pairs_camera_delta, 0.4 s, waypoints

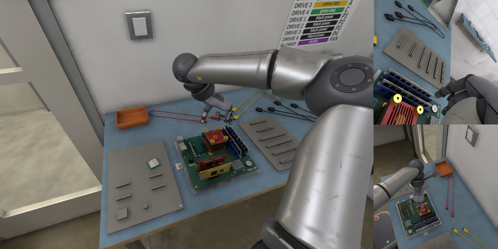R 97 -11 529, 0 75 67, 100 3 -4, 51, tips 13 -5 104, 12 80 106, 5 36 62, -9 34 56. Base. Head -30 42. Camera 477, 0 -74 -67

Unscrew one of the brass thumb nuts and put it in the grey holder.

position x=-2 y=+10 z=+2 rotation rx=+0.0 ry=+28.5 rz=+25.8 grip=-27 thumb thumb_x=+1 thumb_y=+20 thumb_z=-13 index index_x=+1 index_y=-18 index_z=-14 middle middle_x=+0 middle_y=+0 middle_z=+0 ring ring_x=+0 ring_y=+0 ring_z=+0 | base forward=+0 left=+0 turn_left=+0.0
